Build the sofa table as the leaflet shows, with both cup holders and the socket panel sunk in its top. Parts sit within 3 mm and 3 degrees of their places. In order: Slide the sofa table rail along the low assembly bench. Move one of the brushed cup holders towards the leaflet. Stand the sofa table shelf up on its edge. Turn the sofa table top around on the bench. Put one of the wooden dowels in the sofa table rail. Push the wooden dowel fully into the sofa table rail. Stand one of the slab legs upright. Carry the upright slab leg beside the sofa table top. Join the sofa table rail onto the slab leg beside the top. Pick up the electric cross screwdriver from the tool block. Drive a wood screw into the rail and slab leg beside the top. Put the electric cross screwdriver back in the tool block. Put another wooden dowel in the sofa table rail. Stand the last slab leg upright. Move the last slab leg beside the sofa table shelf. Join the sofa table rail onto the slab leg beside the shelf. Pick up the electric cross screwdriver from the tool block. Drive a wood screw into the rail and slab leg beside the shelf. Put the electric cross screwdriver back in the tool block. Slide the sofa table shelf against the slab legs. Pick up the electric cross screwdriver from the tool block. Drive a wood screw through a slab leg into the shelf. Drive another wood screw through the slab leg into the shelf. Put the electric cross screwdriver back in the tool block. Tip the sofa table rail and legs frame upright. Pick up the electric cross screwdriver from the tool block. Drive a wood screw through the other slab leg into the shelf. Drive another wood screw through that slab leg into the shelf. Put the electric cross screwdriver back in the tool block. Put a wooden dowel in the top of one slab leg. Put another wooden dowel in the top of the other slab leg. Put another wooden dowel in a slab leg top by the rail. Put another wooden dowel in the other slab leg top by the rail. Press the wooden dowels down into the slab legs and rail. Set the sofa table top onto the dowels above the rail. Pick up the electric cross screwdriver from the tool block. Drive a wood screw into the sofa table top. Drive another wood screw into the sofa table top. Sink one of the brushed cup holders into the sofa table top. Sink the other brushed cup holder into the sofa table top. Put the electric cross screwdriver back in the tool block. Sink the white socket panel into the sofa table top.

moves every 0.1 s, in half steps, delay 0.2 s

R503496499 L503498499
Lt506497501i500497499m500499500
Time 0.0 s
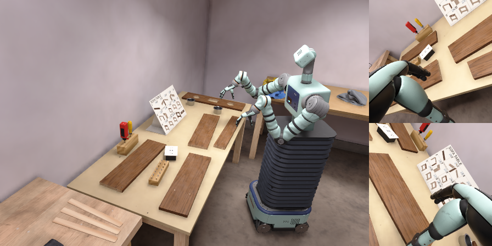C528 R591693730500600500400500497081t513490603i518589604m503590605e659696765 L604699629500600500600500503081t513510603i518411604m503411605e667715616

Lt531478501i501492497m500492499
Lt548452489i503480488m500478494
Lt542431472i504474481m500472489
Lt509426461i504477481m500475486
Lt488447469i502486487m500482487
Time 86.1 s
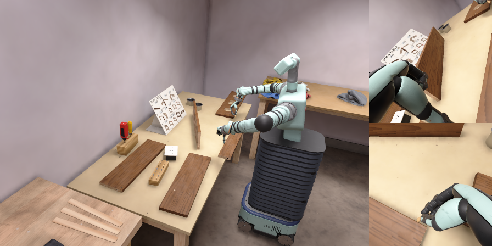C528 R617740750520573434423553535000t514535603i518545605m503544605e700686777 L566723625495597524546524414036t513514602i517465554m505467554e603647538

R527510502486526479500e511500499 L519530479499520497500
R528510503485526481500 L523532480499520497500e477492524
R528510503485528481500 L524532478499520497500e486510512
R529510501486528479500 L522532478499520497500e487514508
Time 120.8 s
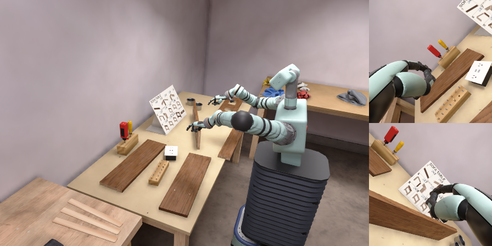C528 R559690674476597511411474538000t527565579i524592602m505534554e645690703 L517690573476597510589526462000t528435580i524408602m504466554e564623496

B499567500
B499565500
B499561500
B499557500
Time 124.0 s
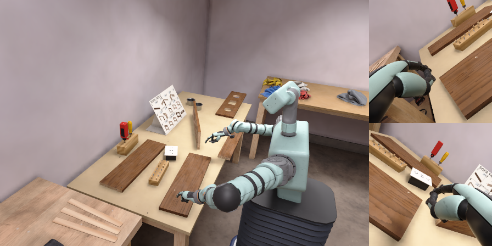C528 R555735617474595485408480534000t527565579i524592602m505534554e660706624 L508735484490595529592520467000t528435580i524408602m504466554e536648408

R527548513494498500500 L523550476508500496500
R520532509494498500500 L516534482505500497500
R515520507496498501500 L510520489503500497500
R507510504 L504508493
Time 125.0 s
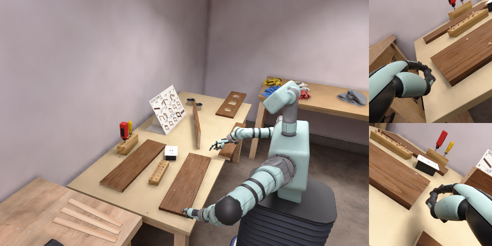C528 R564750621474594476407483532000t527565579i524592602m505534554e670706620 L514750476495594535593517468000t528435580i524408602m504466554e538659404

hold
R500496500 L500496500
hold
hold
R501504498 L502506501
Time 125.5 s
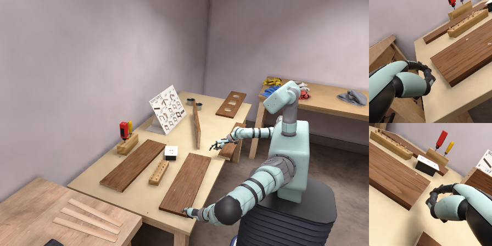C528 R563750621474594476407483532000t527565579i524592602m505534554e670706620 L514750477495594535593517468000t528435580i524408602m504466554e538659404

R501514496 L504514501
R500526494 L503526503e497530503
R500536494 L504538506e496542505
R499538491 L504540508e498546508
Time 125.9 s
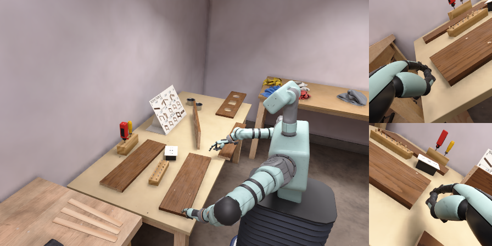C528 R563752621474594476407483532000t527565579i524592602m505534554e669707619 L514752477494594535593517468000t528435580i524408602m504466554e537661405

R497536489 L505534510e500542506
R497526484 L508524513e496532511
R495512482 L508512515
R495504482 L507504517
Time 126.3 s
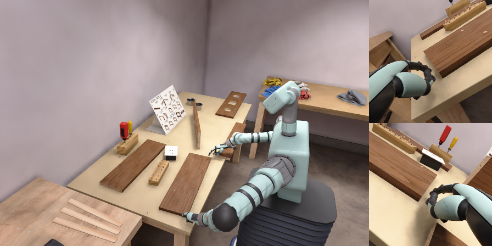C528 R563761619474594476407483532000t527565579i524592602m505534554e668712616 L515761479495594535593517468000t528435580i524408602m504466554e537670406

R497500482 L507500517
R497498484 L506498514i502500500
R496498486i503500500 L505498512i503500500
Ri505499501 L503498509i506500500
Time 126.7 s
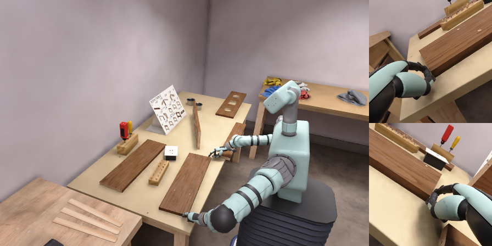C528 R562763616474594477407482532000t527565579i520593602m505534554e667715613 L516763482494594535593517469000t528435580i521408602m504466554e536673408

Ri507499501 Li507500500
Ri508499501 Li509500500
Ri509499500
Ri510499500 L504496508i510501501
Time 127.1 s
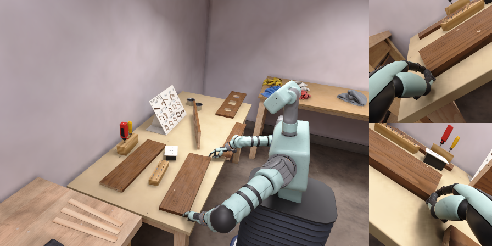C528 R561763615474594477407482533000t527565579i517593602m505534554e667716612 L516763483494594535594518470000t528435580i518407601m504466554e536674409

R498490493500496500500i511499500 L502490507i510501501
R499480491501496503500i511497501 L500480506501506503500i511502501
R497464489503496505500i512498501 L498464506502506507500i512500500
R499450485502496507500i513498500 L495450503503508509500i512502500
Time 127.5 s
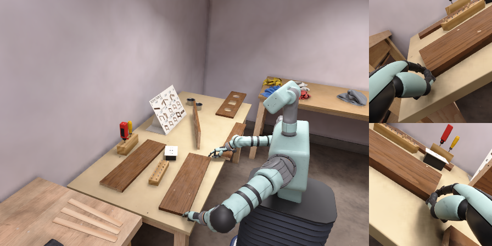C528 R561762615474594477408482534000t527565579i518593602m505534554e667716612 L516762483494594535594517470000t528435580i519408602m504466554e536674409

R498438480503498511500i514498500 L489438501505508510500i513503500e504458487
R494432479504498514500i514498500 L483430501505508512500i513504500
R485430481504498514500i514499500 L473430504505510512500i514502499
R479432481505498512500i515498499 L466434508505512512500
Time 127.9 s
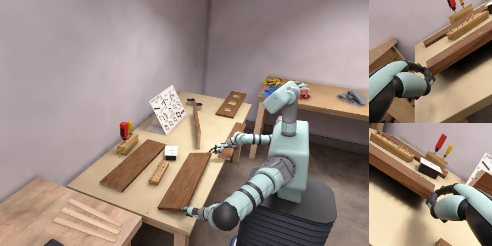C528 R561751614468592480410476536000t527565579i519592602m505534554e669716611 L513751482488592537592524470000t528435580i520409603m504466554e537667405

R474438483504498508500 L460440512504512508500i514499498
R467444485501498503500i516499499 L456444513501512503500
R463450490497496495500i516499499 L455450517496510492500
R460456493492496485500i516499499 L455456521492510485500
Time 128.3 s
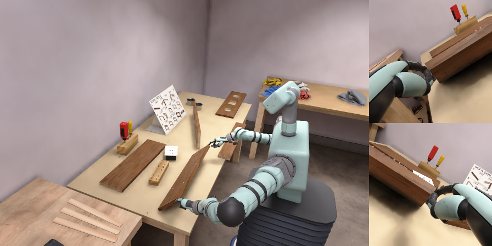C528 R556738612462591483412470538000t527565579i520591602m505534554e667717611 L503739482484591539590530467000t528435580i521408602m504466554e540658402

R458462499490496478500i517498499 L458462524490510478500i514502500
R460466502488494473500i517499499 L462468528490510472500i515503500
R464472501489492475500i517497500e424462541 L469474526490510474500i515503500e462436565
R468478500490492480500i518496500e435470525 L476480524490508478500i517505500
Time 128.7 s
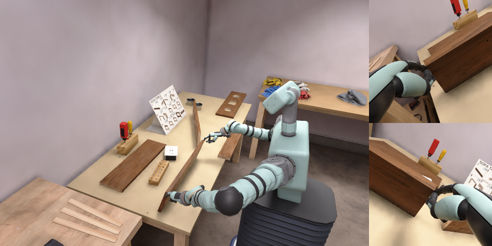C528 R548731614475594478410486542000t527565579i521593601m505534554e653714619 L493731484499594534592514464000t528435580i521405600m504466554e538650405

R478484497492492485500 L485484520492508485500i518506501
R485488493497490491500i518495499 L493488517496508492500i517506501
R493490489497490497500i518494499 L502490513499508496500i516508501
Ri519494499 Li517509501
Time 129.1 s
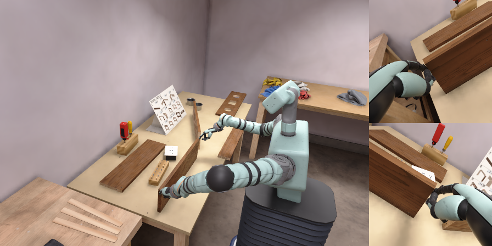C528 R542728616489595472410503543000t527565579i522594602m505534554e640706626 L487728487513595528593498464000t528435580i521403600m504466554e532637418

Ri519494500 Li516510502
Ri519494500 Li517509501
L509496511i517510502
R498496487i520495499 L508496509
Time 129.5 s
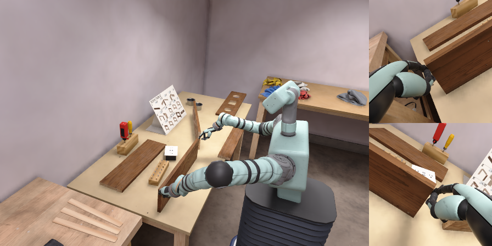C528 R542728616491595471410504543000t527565579i523593602m505534554e639705627 L486728487514595527593496465000t528435580i522406601m504466554e531635421

R499496489i520495498 L508498507i517509501
R501498492i520495498 L506500506i518508500
R502498494i520495498 L507500504
R500496494i518494499 L507500504i515507500
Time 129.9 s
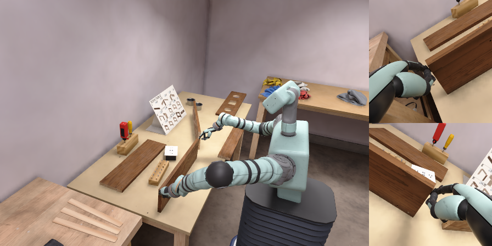C528 R542728617491595471410504543000t527565579i524593602m505534554e639705627 L486728486514595528593496465000t528435580i524408602m504466554e531635420

R501496492i516494499
Ri516494499 L508500509i514507499
R499496489499492502500i513495499 Li513506499
Ri513496499 Li511504499
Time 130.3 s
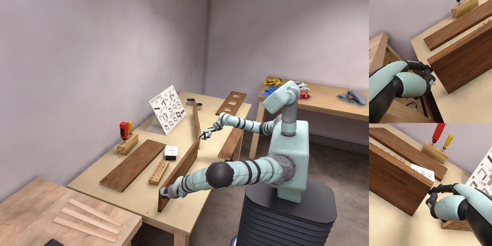C528 R543728618491595471410504543000t527565579i528591602m505534554e640705627 L485728485514595528593497464000t528435580i527410603m504466554e531635420

Ri512497498 L510498509
Ri511498498 Li510503499
R499496489 L508498509
R501496492i510497499 Li509503500
R502496494i509497500 L507498504i508503500
R503494497 L506498502500508500500
